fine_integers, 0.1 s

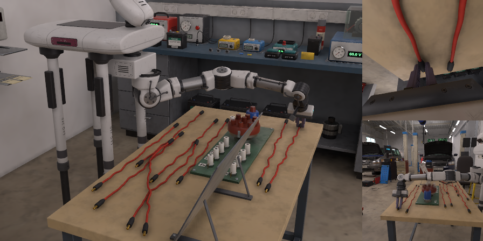R 882 336 838, 1 50 -87, -100 1 0, 14. Base. Camera 1122 -1614 1566, -38 86 -35, 91 41 0
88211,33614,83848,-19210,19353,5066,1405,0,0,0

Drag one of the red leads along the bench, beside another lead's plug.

88209,33613,83848,-19212,19353,5064,2705,-14,-17,-1
